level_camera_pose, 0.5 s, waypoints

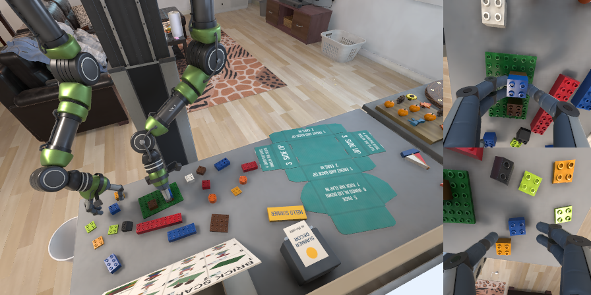R -460 685 384, 0 100 0, -81 0 -59, 63, tips 0 -40 145, 12 40 147, -12 40 147. L -254 690 420, -2 100 2, 47 2 -88, 26, tips 0 21 144, 12 -21 146, -12 -21 146. Base. Camera 735, -5 73 68, 100 6 0
R385671346500600500419500441063t500500500i500500500m500500500 L437673355498600502547502412026t500500500i500500500m500500500 B500500500

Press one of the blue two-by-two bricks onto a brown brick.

R385678346500600500419500441033t500515500i500487500m500487500 L437671355498600502547503412034t500505500i500495500m500496501
